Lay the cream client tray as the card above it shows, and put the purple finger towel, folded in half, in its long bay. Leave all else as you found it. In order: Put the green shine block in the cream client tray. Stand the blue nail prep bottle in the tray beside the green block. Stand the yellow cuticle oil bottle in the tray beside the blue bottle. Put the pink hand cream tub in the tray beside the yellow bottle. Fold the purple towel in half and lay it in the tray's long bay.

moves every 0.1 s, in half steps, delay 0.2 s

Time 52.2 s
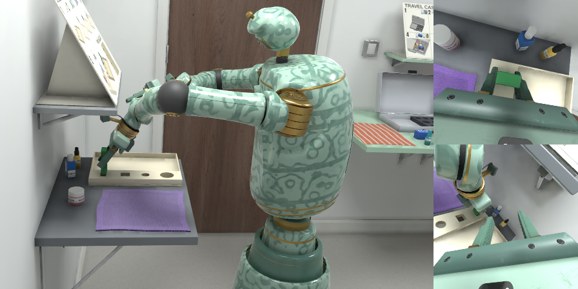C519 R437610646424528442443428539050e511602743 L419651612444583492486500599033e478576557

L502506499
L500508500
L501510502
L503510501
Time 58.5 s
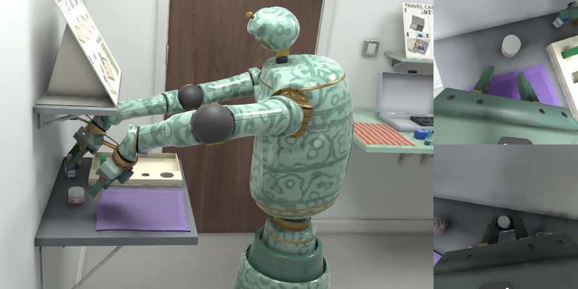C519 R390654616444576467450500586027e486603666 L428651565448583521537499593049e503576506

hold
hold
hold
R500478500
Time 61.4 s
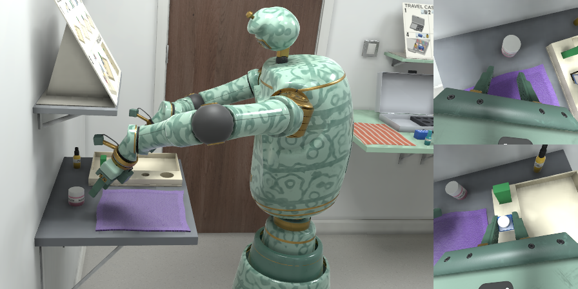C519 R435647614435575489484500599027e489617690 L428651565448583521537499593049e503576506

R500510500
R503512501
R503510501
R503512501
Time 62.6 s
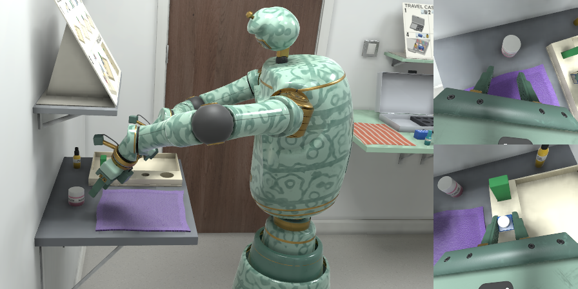C519 R435652615435575489483499599042e490619690 L428651565448583521537499593049e503576506

R500498500500500500503
R509488503
R523472509
R535462527500494500500
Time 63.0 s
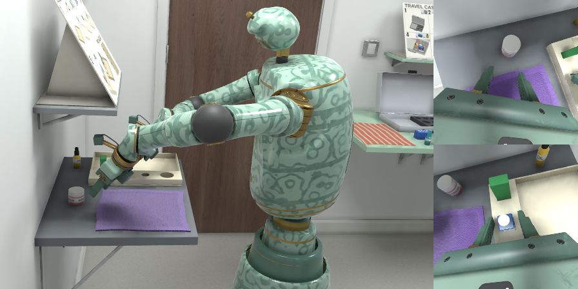C519 R435652615435575490483499599049e490619690 L428651565448583522537499593049e503576506

R544462550500486500500
R519474564499484498500
R475494563499484498505
R439510553500486500500
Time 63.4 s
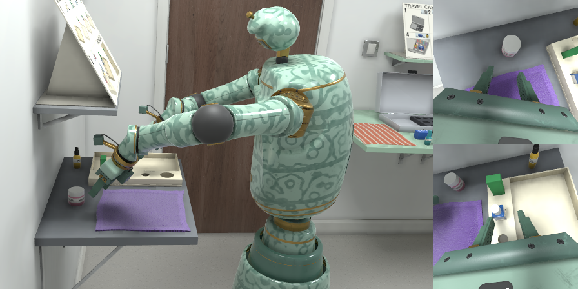C519 R443644622436575485477500597049e491618698 L428651565448582522537499593049e503576506

R423518543500490500500e504484534
R416518537500492500500
R415518538500492500504
R416518537500492500500
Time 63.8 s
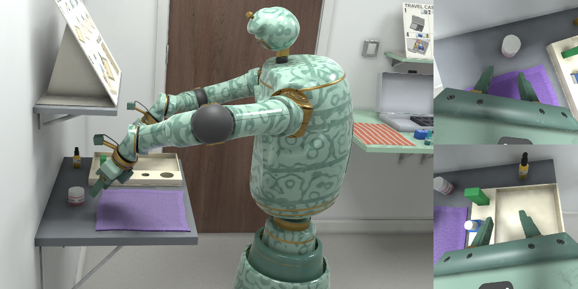C519 R429647633438576479468500595054e493616710 L428651565448583522537499593049e503576506

R418518536500492500500
R431514530500494500500
R448510523499496503500
R470506513
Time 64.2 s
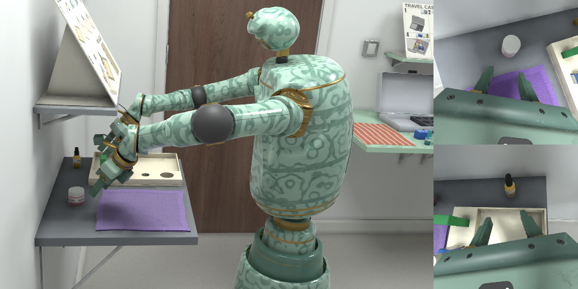C519 R411651641440576475462500593058e492613710 L428651565448583521537499593049e503576506

R491502504500498500500
hold
hold
hold
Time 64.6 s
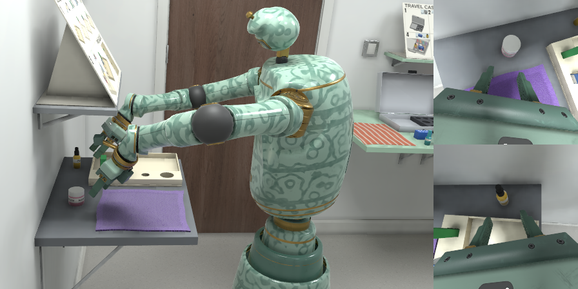C519 R405652644440576474460500592058e491613708 L428651565448583521537499593049e503576506

R500500500
R496500498
R479504490
R462508482500500500493
R451512478
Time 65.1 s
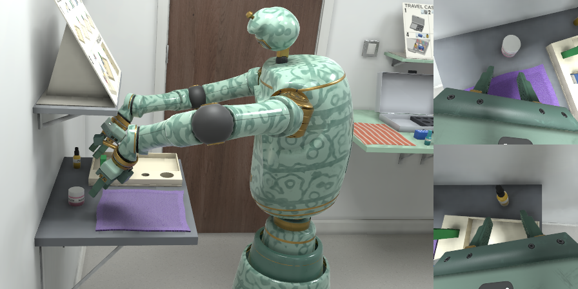C519 R404652643440576474460500592058e491613708 L428651565448583521537499593049e503576506

R449514479501500502496
R459512482
R472506487
R486502493
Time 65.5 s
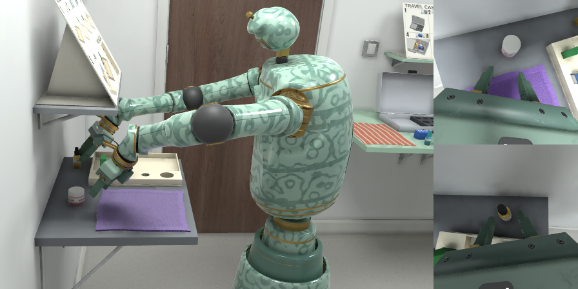C519 R394656639440576474460500592047e487611696 L428651565448583521537499593049e503576506

hold
hold
R501498502500502500473
hold
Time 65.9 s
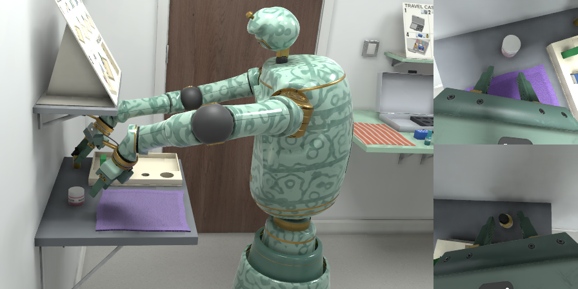C519 R391656637440576474460499592047e486610690 L428651565448583521537499593049e503576506

hold
hold
R502500499500498500494
hold
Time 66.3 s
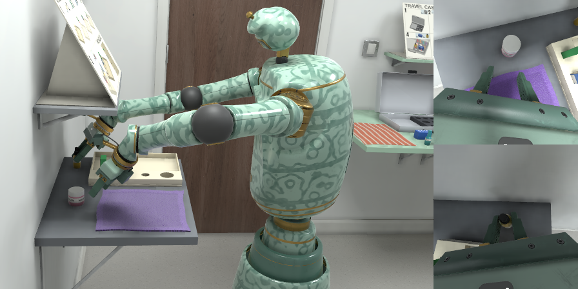C519 R391656638440576475461499592024e486610690 L428651565448583521537499593049e503576506

hold
R500476500
R504454499
R523446499500494500500
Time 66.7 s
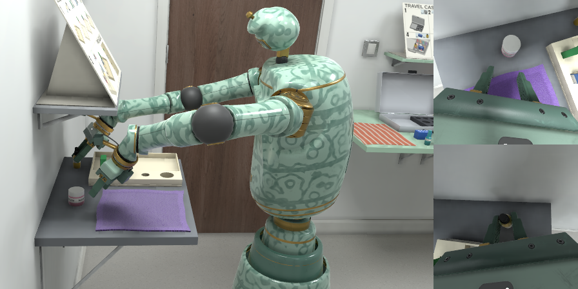C519 R391656637440576474460499592024e486610690 L428651565448583521537499593049e503576506

R547452495500484500500e504490555
R573470490500474500500e514500570
R592488486499468498500
R601496485499464498500
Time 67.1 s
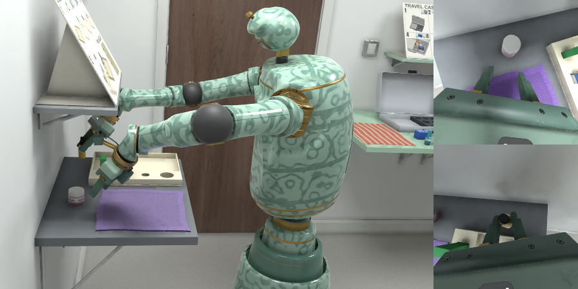C519 R398645636441575470453499588024e486608697 L428651565448583522537499593049e503576506

R601496482499464498500
R601498478499464498500
R599500472499464498500
R597504466499464498500
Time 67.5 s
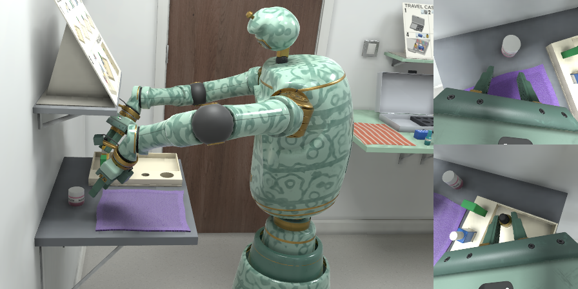C519 R419644633451575456432499574024e491611712 L428651565448583522537499593049e503576506

R596508460499464498500
R591510453502464499500
R586510449502466499500
R569510459499472498500
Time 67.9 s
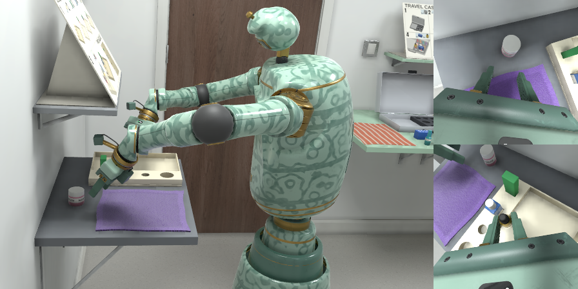C519 R440646625464575445416500554024e495613718 L428651565448583522537499593049e503576506

R548508470499480498500
R526504485500490500500
hold
hold
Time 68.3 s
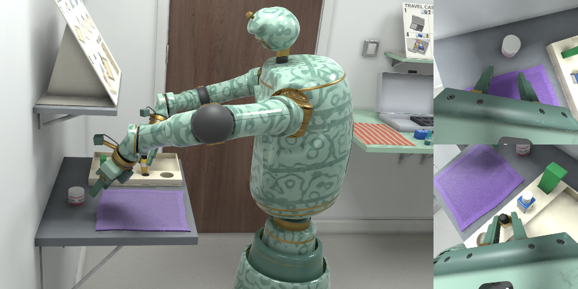C519 R452647617475576439407500537024e495615716 L428651565448583521537499593049e503576506

hold
R500500500
R502504496
R502506496
R502504499
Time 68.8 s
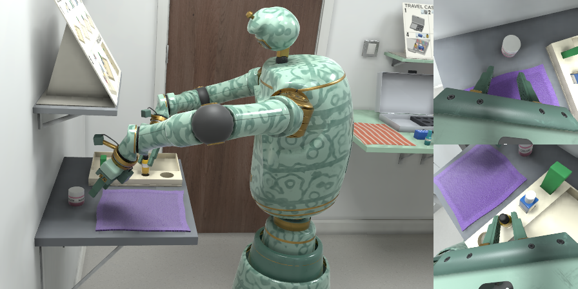C519 R453648616475576439407499537024e495616716 L428651565448583521537499593049e503576506

R502504499
R502506499
R502510499
R501510502
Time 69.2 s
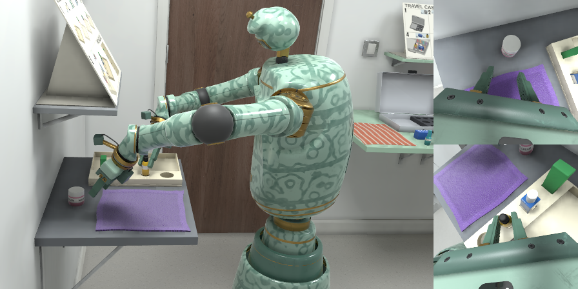C519 R453649616475576439407499537024e495616715 L428651565448583521537499593049e503576506

R501510502
R500510500
R502510499
R503510501
